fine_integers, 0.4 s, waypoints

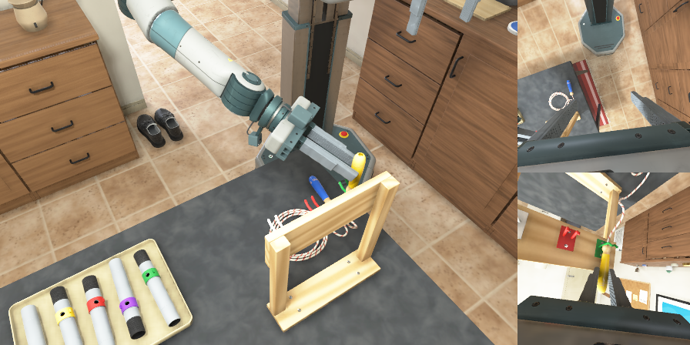R 719 -358 306, 71 60 -37, -65 76 0, 22. L 519 -56 446, 0 0 -100, 0 100 0, 128. Camera 1127 -698 881, -61 22 -76, 36 93 -2
71914,-35831,30610,-6805,18546,4672,2245,51947,-5628,44638,-3,-31384,-26,12800

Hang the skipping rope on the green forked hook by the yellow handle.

71935,-35791,30450,-6820,18635,4675,4645,51959,-5643,44637,-5,-31394,-11,12800
